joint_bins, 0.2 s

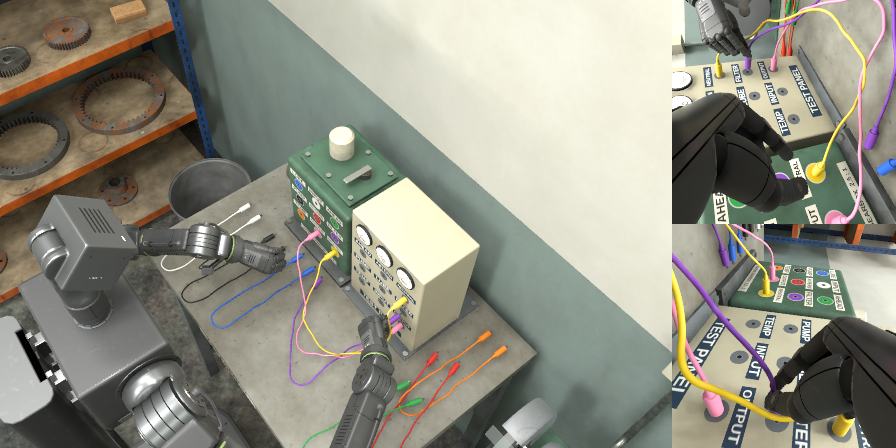R joints 20 56 -30 106 94 -28 -96, 556 -210 140, 81 13 -57, -1 98 21, 0, tips 12 32 105, 14 47 106, 6 38 53, -9 35 47, -18 34 43. L joints 18 32 -39 136 16 -71 -33, 458 77 156, 72 19 -67, -26 97 0, 9, tips 12 -24 104, 13 -55 105, 5 -37 63, -8 -34 56, -18 -32 50. Torso joints 792. Base. Camera 74 -689 1464, 35 47 -81, 80 -60 -1

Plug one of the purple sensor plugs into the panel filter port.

129 127 128 126 128 127 127 0 128 128 128 128 128 128 128 128 128 128 128 128 128 128 128 128 128 128 128 128 128 128 28 128 128 128 128 128 128 128 128 128 128 128 128 128 128 128 128 128 128 128
